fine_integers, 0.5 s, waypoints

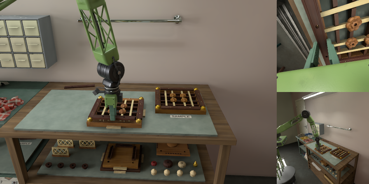R 804 -186 53, 0 1 -100, 90 43 0, 24. Base. Camera 53 -747 625, 79 45 -42, 49 -87 -1
80441,-18567,5260,-16734,-26560,-115,2424,0,0,0

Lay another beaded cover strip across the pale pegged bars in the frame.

80448,-18571,3464,-16734,-26556,-112,45,16,-6,2
